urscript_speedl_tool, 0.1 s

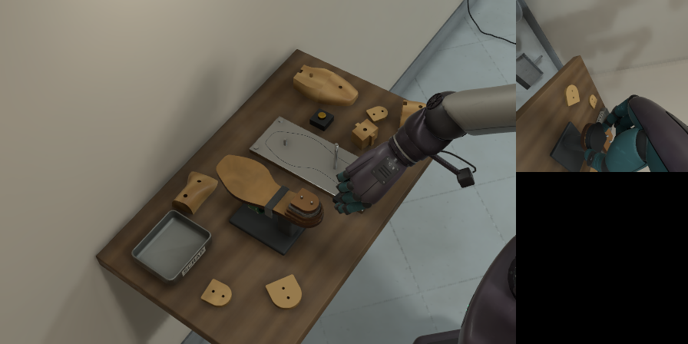R 109 987 667, -44 83 33, -61 -1 -79, 18, tips 21 26 124, 14 72 125, 6 45 63, -10 43 56, -22 42 51. Camera 1158, -4 80 59, 100 5 0

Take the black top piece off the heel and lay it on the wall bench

speedl(in_tool([0.021, -0.010, 0.022, 0.00, 0.00, 0.00]), a=5)
rq_move(248)
set_thumb([0.000, 0.000, 0.000])
set_index([0.000, 0.000, 0.000])
set_middle([0.000, 0.000, 0.000])
set_ring([0.000, 0.000, 0.000])
set_little([0.000, 0.000, 0.000])
